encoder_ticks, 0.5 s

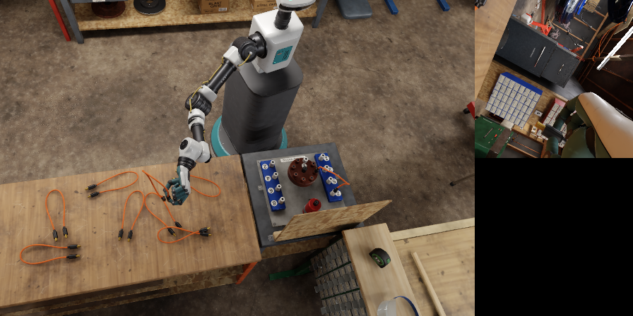R joints 33 57 72 5 -33 -39, 544 -764 1099, 23 -96 -18, 97 23 4, 2, tips 19 35 106, 18 59 108, 6 45 62, -10 43 56, -22 42 51. Torso joints 290. Base. Camera 1021 -834 2387, -37 27 -89, 43 90 10
2422,2695,2866,2110,1668,1603,2,19,35,106,18,59,108,6,45,62,-10,43,56,-22,42,51,290,0,0,2048

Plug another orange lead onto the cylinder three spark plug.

2514,2708,2880,2214,1600,1439,0,22,62,86,26,27,80,7,44,63,-10,42,56,-21,41,52,290,0,0,2048
